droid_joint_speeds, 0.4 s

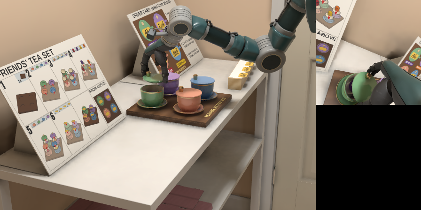R joints 23 14 -25 103 -9 -98 54, 559 -149 900, -1 0 -100, 83 -56 -1, 79, tips 16 1 125, 23 95 126, 6 94 125, -10 42 58, -22 41 52. Torso joints 768. Base. Camera 141 1422 1433, 24 -90 -36, -97 -25 -2

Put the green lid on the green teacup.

[-0.01, -0.05, -0.04, -0.19, -0.03, 0.19, 0.03, 0.33, 0.000, 0.000, 0.000, 0.000, 0.000, 0.000, 0.000, 0.000, 0.000, 0.000, 0.000, 0.000, 0.000, 0.000, 0.000, 0.000, 0.000, 0.000, 0.000]
